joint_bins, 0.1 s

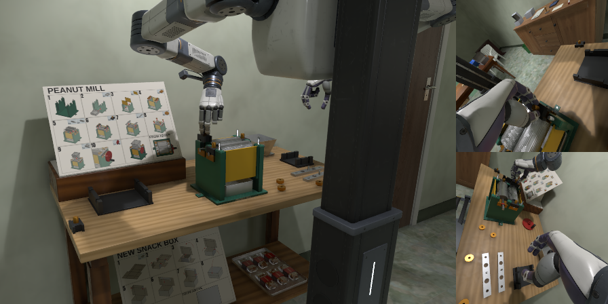R joints 18 93 -45 111 118 -37 -57, 406 -389 1048, 0 0 -100, 58 82 1, 39, tips 15 20 124, 23 73 125, 6 73 125, -10 41 66, -22 39 59. L joints 76 10 -103 75 100 -104 -145, 449 65 994, 1 3 -100, 84 -55 -1, 8, tips 15 -35 125, 24 -59 126, 6 -55 126, -10 -41 64, -22 -40 58. Torso joints 875. Base. Camera -586 644 1261, 81 -52 -28, -54 -84 1

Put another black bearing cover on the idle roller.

128 128 128 128 128 128 128 102 128 128 128 128 128 128 128 128 128 128 128 128 128 128 128 128 129 128 130 127 129 128 14 128 128 128 128 128 128 128 128 128 128 128 128 128 128 128 128 128 128 128
